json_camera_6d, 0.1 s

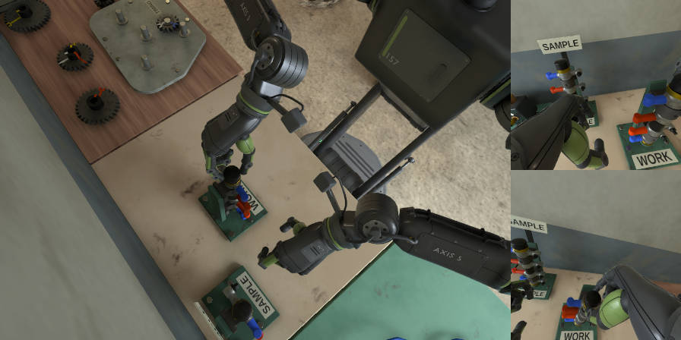R -45 4 601, 6 65 76, -95 27 -16, 17, tips 15 24 124, 15 68 125, 6 44 74, -10 40 66, -21 39 59. L 35 142 655, -43 1 90, 65 -68 32, 26, tips 16 -18 107, 16 -76 108, 6 -43 74, -10 -40 66, -21 -39 60. Camera 796, 6 -37 -93
{"right": {"position": [-0.045, 0.004, 0.601], "rotation": [0.313, 0.711, -0.629, -0.948, 0.274, -0.162], "gripper": 0.017, "thumb": [0.015, 0.024, 0.124], "index": [0.015, 0.068, 0.125], "middle": [0.006, 0.044, 0.074], "ring": [-0.010, 0.040, 0.066], "little": [-0.021, 0.039, 0.059]}, "left": {"position": [0.035, 0.142, 0.655], "rotation": [-0.623, -0.728, -0.285, 0.653, -0.685, 0.323], "gripper": 0.026, "thumb": [0.016, -0.018, 0.107], "index": [0.016, -0.076, 0.108], "middle": [0.006, -0.043, 0.074], "ring": [-0.010, -0.040, 0.066], "little": [-0.021, -0.039, 0.060]}}

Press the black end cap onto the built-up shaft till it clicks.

{"right": {"position": [-0.045, 0.004, 0.600], "rotation": [0.313, 0.711, -0.629, -0.948, 0.274, -0.162], "gripper": 0.013, "thumb": [0.015, 0.027, 0.124], "index": [0.015, 0.067, 0.125], "middle": [0.006, 0.044, 0.073], "ring": [-0.010, 0.041, 0.065], "little": [-0.021, 0.039, 0.058]}, "left": {"position": [0.035, 0.142, 0.655], "rotation": [-0.623, -0.728, -0.285, 0.652, -0.685, 0.323], "gripper": 0.026, "thumb": [0.016, -0.017, 0.107], "index": [0.016, -0.076, 0.108], "middle": [0.006, -0.043, 0.074], "ring": [-0.010, -0.040, 0.065], "little": [-0.021, -0.039, 0.060]}}
